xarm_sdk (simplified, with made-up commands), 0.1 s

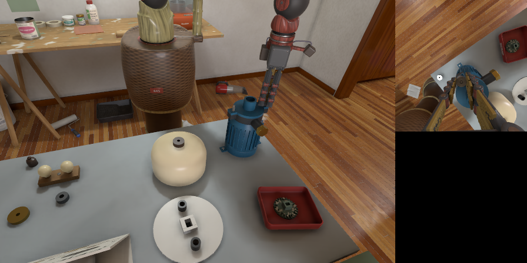R 524 400 200, 0 0 -100, 97 -26 0, 25. Base. Camera 1147 142 583, -76 5 -64, 4 100 3
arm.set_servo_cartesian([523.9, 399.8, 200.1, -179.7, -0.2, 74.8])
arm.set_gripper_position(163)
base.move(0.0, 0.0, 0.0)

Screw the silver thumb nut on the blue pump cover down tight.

arm.set_servo_cartesian([524.4, 398.6, 200.1, -179.7, -0.1, 73.3])
arm.set_gripper_position(260)
base.move(0.1, -0.1, 0.0)
